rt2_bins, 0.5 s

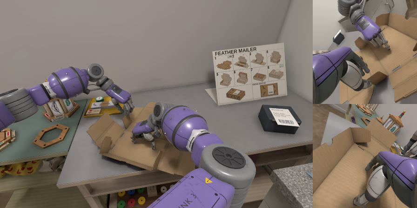R 553 -33 16, 1 1 -100, 4 100 1, 53, tips 15 0 124, 15 92 125, 6 44 74, -10 40 66. L 655 106 92, 14 0 -99, 1 100 0, 17, tips 15 -31 124, 24 -63 125, 6 -63 125, -10 -40 66. Base. Camera 146 -297 558, 75 34 -57, 37 -93 -7

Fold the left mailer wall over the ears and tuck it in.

0 128 128 128 128 128 128 113 128 127 129 128 130 128 128 128 128 128 128 128 128 124 107 128 128 128 209 128 128 128 128 128 128 128 128 128 128 128 128 128 128 128
